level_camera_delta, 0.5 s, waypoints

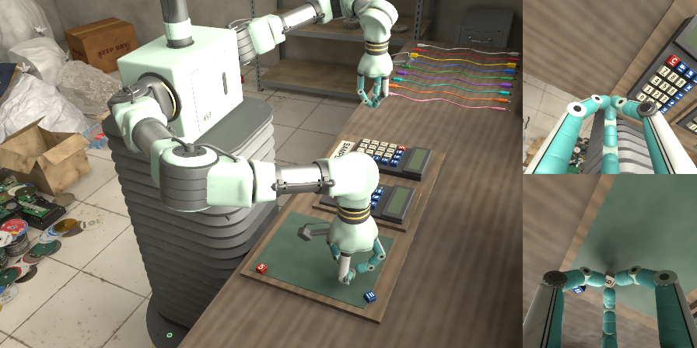R 125 709 661, 0 100 0, 44 0 90, 17, tips 0 -15 132, 15 8 133, -15 8 133. L 272 622 1224, 0 100 1, 55 1 -84, 0, tips 0 9 147, 6 -3 147, -7 -3 147. Base. Camera 744, -4 57 82, 100 8 0

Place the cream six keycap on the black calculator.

R521474613500421500485t500502498i494498496m506498497 L500500500500500500501t500497498i494503497m505503497 B500500500
